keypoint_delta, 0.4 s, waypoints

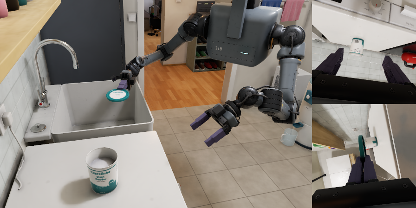R -165 533 1100, -19 8 -98, 2 100 8, 8. L 173 517 715, -78 56 -29, 35 0 -94, 94. Base. Camera 1525, 1 49 87, 100 -2 0

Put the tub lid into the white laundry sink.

R502501498499508500499491499 L501500498500500500500501499 B501502499
